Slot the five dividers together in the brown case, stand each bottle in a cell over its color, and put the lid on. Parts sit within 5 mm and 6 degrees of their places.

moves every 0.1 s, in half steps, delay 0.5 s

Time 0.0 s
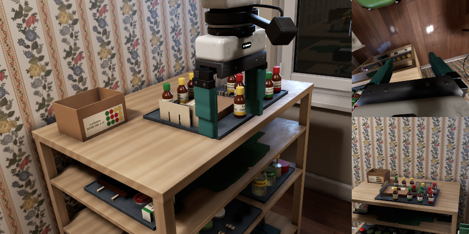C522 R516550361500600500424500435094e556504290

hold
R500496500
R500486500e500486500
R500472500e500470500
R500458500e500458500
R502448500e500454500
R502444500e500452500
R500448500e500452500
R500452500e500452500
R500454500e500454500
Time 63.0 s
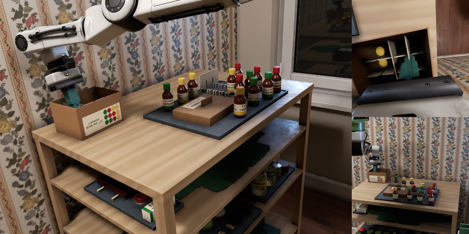C522 R415587485524595481439500421002e469511452

R500512500e506518501
R498512498e506518501
Re504512501
R500508498
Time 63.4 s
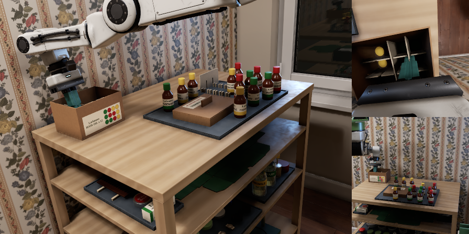C522 R415589486525595482439500421002e469513451

R500500498
hold
hold
hold
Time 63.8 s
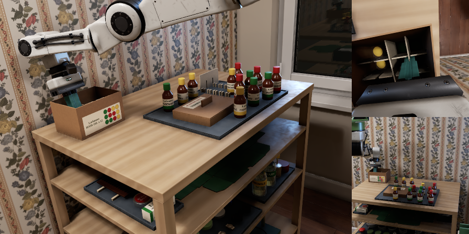C522 R415591485525595481439500421002e470517451

hold
hold
R500500498500500500511
Re502508500
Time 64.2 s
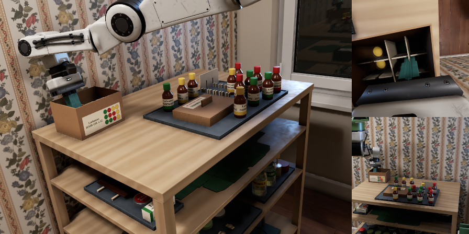C522 R415591485525595481439500421002e470517451

R500498498
hold
hold
hold
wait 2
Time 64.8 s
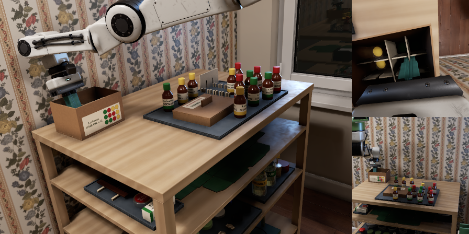C522 R415591485525595482439500421008e470517451

R495480505
R490460508e502486509
R490446508502500502500e510518510
R495448505503498505500e510540500
R495456503504498509500e502536480
R502470500505500507500e495524466
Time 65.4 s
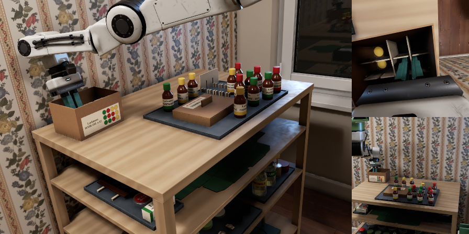C522 R415591485525595481439500421013e471518451

R510488500505502505500e494522460
R512490500505502505500e495522462
R510488500505500505500e499522465
R508486500507500505500e498522469
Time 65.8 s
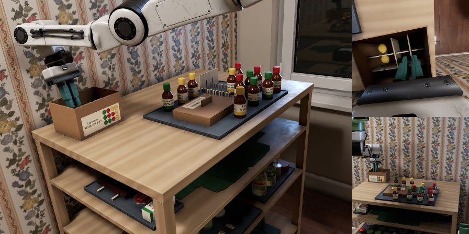C522 R413581486523596483439500420013e472520452

R508484500507500505500e498516469
R508484500505500507500e498512471
R506484499505500507500e499512473
R506484499507500507500e497512475
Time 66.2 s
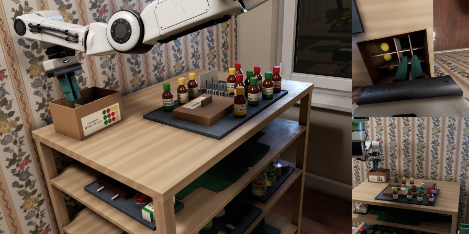C522 R414577487517597486439499421013e471525445

R508474500510500510500e499516465
R515460499513500517500e502524451
R516460499513500517500e503524456
R511478498
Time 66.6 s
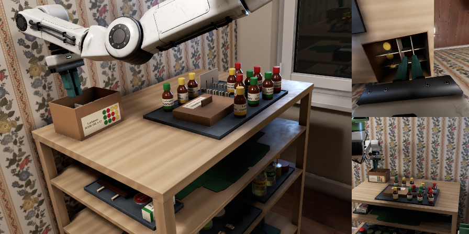C522 R416574487513599490439500421013e470529438

hold
hold
hold
hold
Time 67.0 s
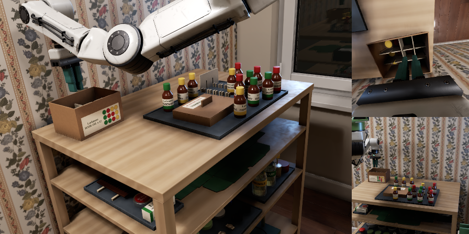C522 R418568487504600496439499421013e470533431

R525498519500492500517e502502500
R549498540502482500500e503504505
R577498562502470500500e504504511
R593498574500464500500e506504522
R604498582500460500500e507502534
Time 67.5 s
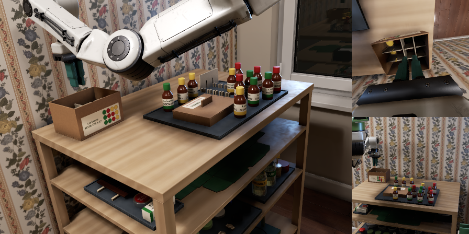C522 R419566487500600500439500421013e471535428

R606498584500460498500e510502543
R606500584500460498500e511498549
R606498584500460500500e504484550
R606498584500458500500e498466551
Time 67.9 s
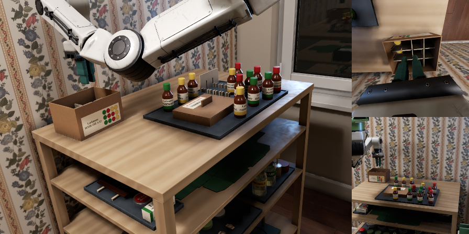C522 R428566494500600500449500414020e471535429

R606498582500458498500e497456555
R606498582500460498500e500448561
R606498584502460498500e505442568
R604498584502458500500e517452577
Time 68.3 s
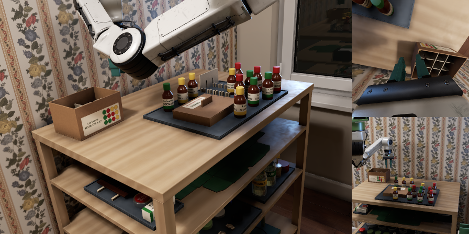C522 R450566511500600500475500403030e473536437

R604498584502458500500e536478585
R606498584502460498500e551494590
R606498584502460498500e560496589
R604498584500460500500e568490589
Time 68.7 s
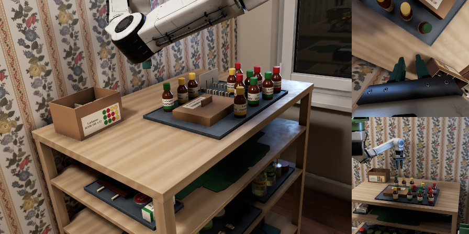C522 R472565529500600499504499400030e473527449

R604498584500460500500e575488586
R606496584502458500500e581482584
R602498580502460500500
R583500565502464500500
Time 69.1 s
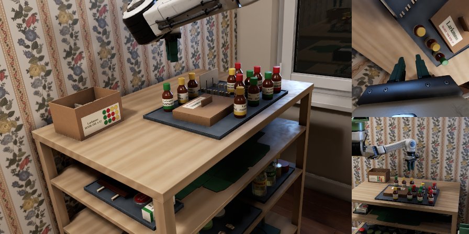C522 R494565546500600500533500406030e480521466

R560504549502470500500
R538514532502480500500
R528524522
R516532513
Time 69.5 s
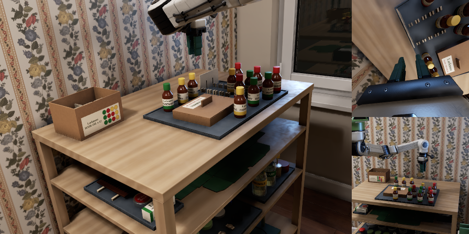C522 R516565564500600500559500419030e495518485

R509532508
R502520502
hold
R500500498
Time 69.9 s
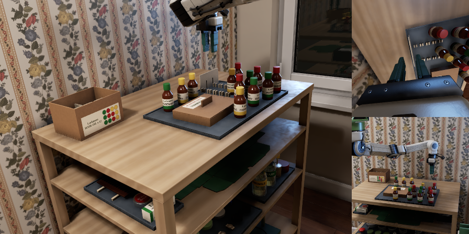C522 R530566575500600500575500434030e509515495

hold
R500500500
hold
hold
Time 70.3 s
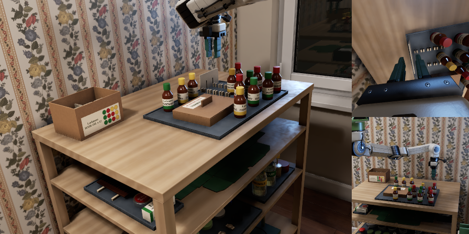C522 R532572577500600500575501434030e513518497

hold
R494514491
R485532483
R476544475498500498500
R476546475e475526475
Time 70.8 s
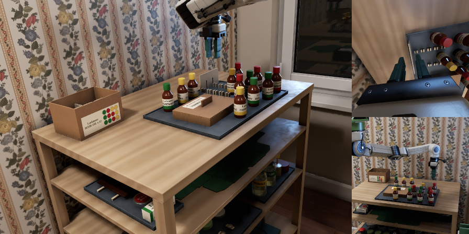C522 R532572577500600501575501434030e512518496

R482546480
R489540485
R495536493
R498532498
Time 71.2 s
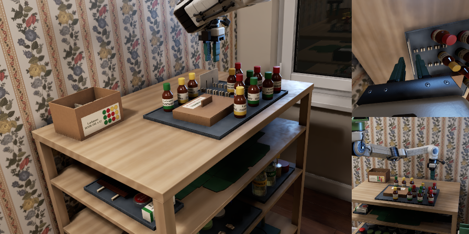C522 R530577575500600501575501434030e511520495

R500520500
hold
R500498500
R500498500500500500470
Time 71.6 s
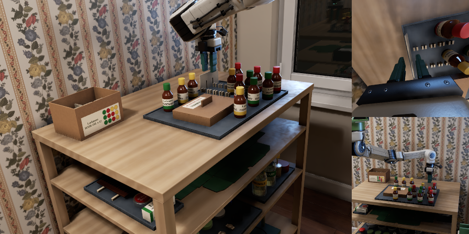C522 R527586571501600500575500434030e507526491

hold
hold
hold
hold
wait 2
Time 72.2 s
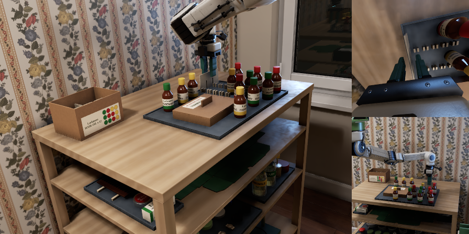C522 R527589571501600500575500434030e508528490

hold
hold
hold
R500472500
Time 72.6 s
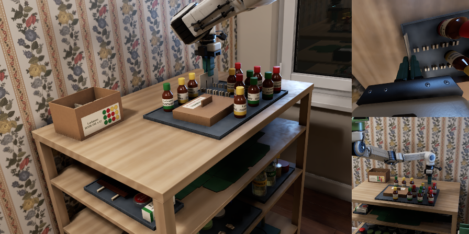C522 R527589571501600500575500434004e508527490

R500440500
R500408500
R500394498e482450509
R491386494
R478394485500504500500
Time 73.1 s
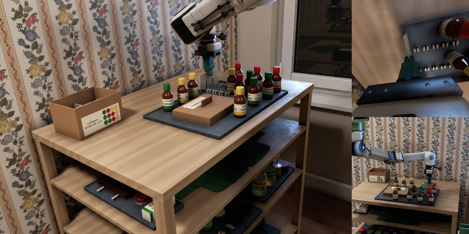C522 R527589571501600500575499434002e508527490

R451422468500516500500
R428452451500530500500
R412478440498536500500e432500442
R407492436498536500500e427488434
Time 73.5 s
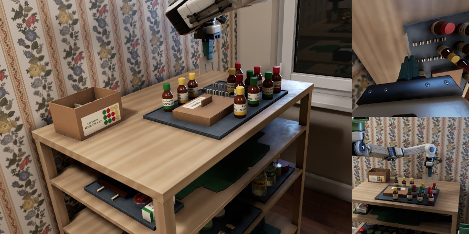C522 R526570571500600500575500434002e505521491

R405500434498534500500e429484429
R403500434500534500500e435492426
R405502434500536500500e445500428
R405500436500536500500e453500431
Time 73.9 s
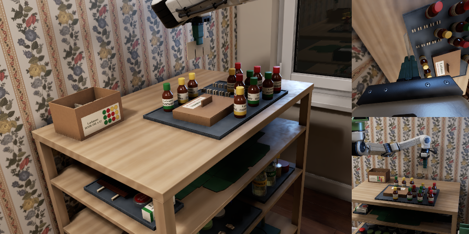C522 R515555563501600501565500424002e496515486

R407500436500534500500e458500433
R405500434500534500500e461498429
R405500434500534502500e466496434
R405498436500534502500e470490437
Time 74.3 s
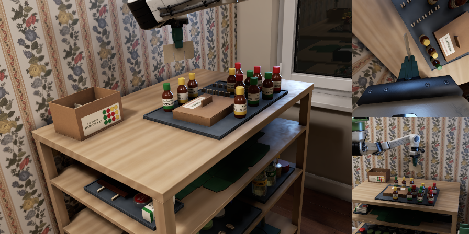C522 R495555550500600501543500410002e481513472

R405500436498536500500
R405500434498536500500
R405498436500534500500
R405498436500534502500
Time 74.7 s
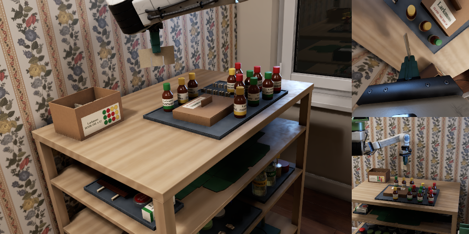C522 R475555536501600501519500402002e472513457

R405500436500536500500e485482450
R409500437500536500500
R423500446500532500500
R443506460500528502500
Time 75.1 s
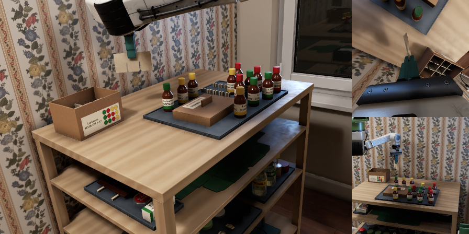C522 R455555522501600500494500400002e466512443

R459516471500518502500
R471524480
R484532489500502500500
R491532494
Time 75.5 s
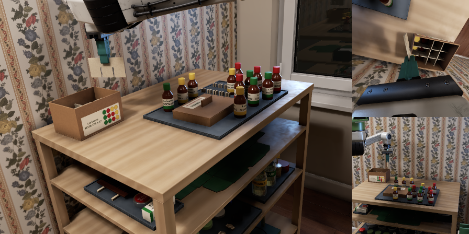C522 R436555509501600500469500405002e463509433

R496520497
hold
hold
hold
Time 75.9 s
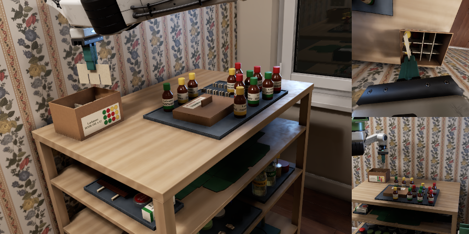C522 R427559504500600500459500409002e463509430

hold
R502514500
R502530498502502500500
R502534498502512500500
R500528498500522500500e500504498
R500526500500530500500e500502502
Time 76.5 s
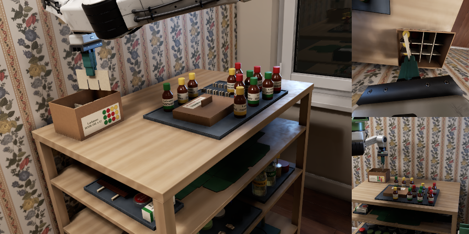C522 R427563503500600500459500409002e463511430

R500526500500532500500
R502526500500522500500
R502528500
R500532500
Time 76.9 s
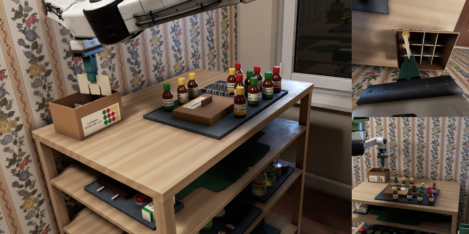C522 R427567503500600501456501410002e464514429

R500536500
R500542500
R500548500
R500546500
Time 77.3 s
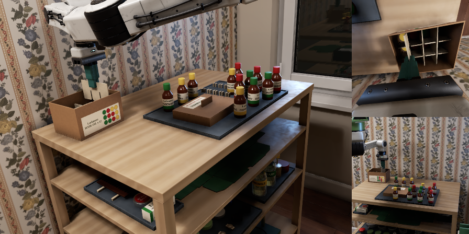C522 R427573503500600500439500421002e464516429

R500542500
R500534500
R502526500
R502516500
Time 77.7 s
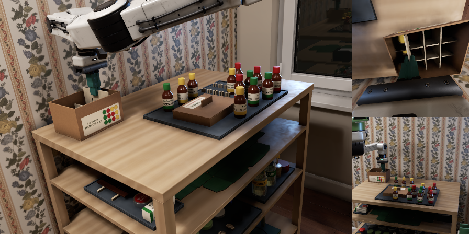C522 R427580503500600500439500421002e465519430

hold
hold
R500500500
hold
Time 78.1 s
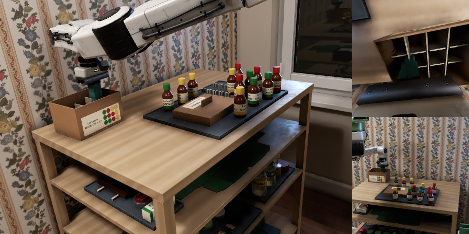C522 R427589503500600500439500421002e466523431

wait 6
R500500500500500500511
hold
R500502500
hold
hold
hold
hold
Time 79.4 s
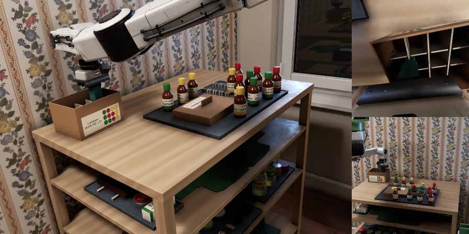C522 R427590503500600500439500421002e467524431

hold
R500472500
R502442500
R502406500
R507392504
R539404518e489458496
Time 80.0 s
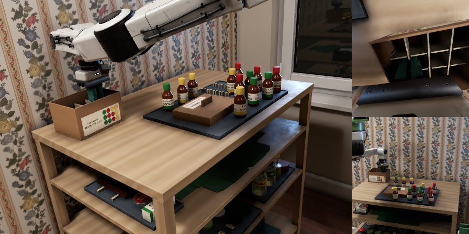C522 R427591503500600500439500421013e467524431

R578438536500500500529e495478505
R604472549e503500517
R611490555e509514528
R615500556e511516537
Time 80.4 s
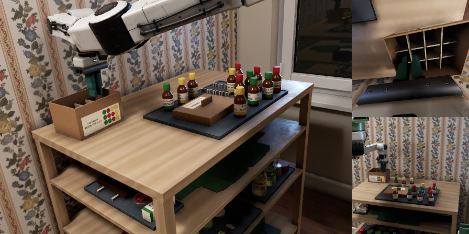C522 R427577503500600500439500421013e465520430

R615500556e512512543
R615500556
R615500556
R617500556
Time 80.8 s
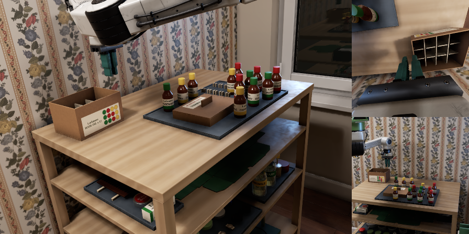C522 R444565511500600500439500421013e464515431

R615498556e526506566
R615498556e529502569
R615500556e535502572
R617500556e540502575
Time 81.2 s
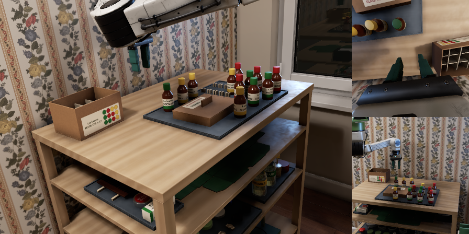C522 R468565523500600500439500421042e467518439

R615500556e546502576
R615498556e552500578
R615498556e558498577
R615498556e562494576
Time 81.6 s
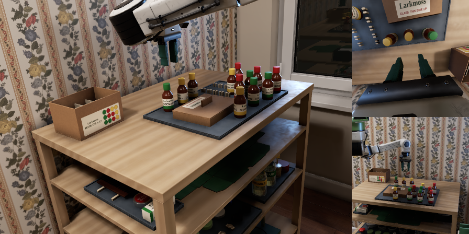C522 R492565534500600500439500421042e472519453

R615500556e569492575
R614500553e575490574
R610498553e576488566
R591502543
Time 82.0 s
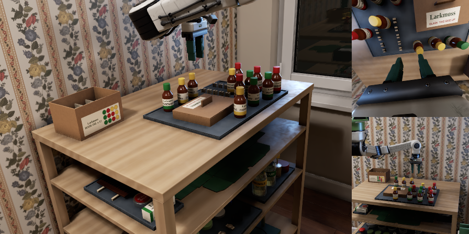C522 R516565546500600500439500421042e482520469

R569506532
R544516523
R529524516
R517532507
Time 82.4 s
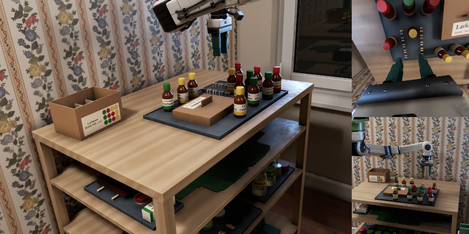C522 R540565558500600500439500421042e496518486

R509530504
R504520501
hold
hold
